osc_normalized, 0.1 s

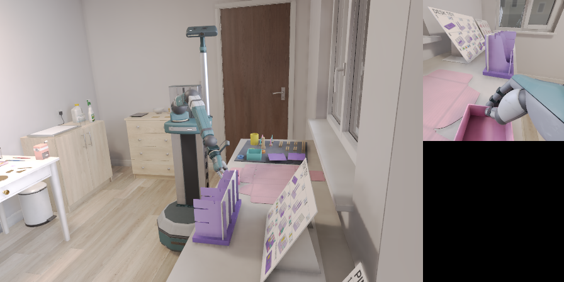R 654 492 50, -1 61 -79, 99 -8 -8, 0, tips 14 40 123, 20 50 124, 5 56 124. Base. Camera 2049 802 669, -92 -26 -28, -26 96 -5

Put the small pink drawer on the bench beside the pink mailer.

[-0.002, -0.001, -0.007, 0.026, 0.009, -0.009, 1.00, 0.000, 0.000, 0.000, 0.000, 0.000, 0.000, 0.000, 0.000, 0.000, 0.000, 0.000, 0.000]
